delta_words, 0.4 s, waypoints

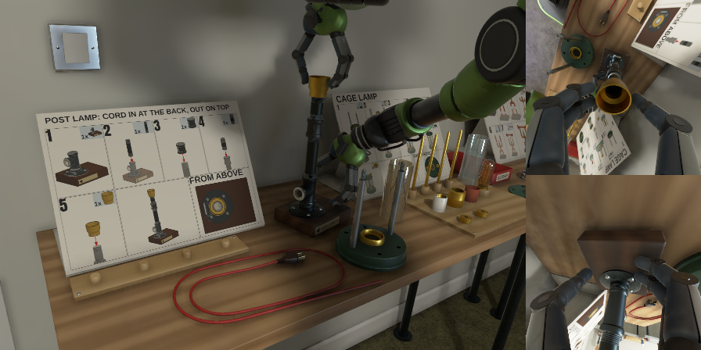R 171 389 899, -41 91 -10, 67 23 -70, 60, tips 0 -39 145, 12 38 146, -12 38 147. L 124 112 851, 1 100 -1, -83 2 56, 48, tips 0 33 145, 12 -32 146, -12 -32 146. Base. Camera 451, 2 36 93, 100 -5 0

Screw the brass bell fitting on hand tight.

R down 9 near 4 tipleft 1 open 8t500500500i500516502m500500500 L left 1 away 2 ccw 48 tipleft 1 open 2t500501500m500499500
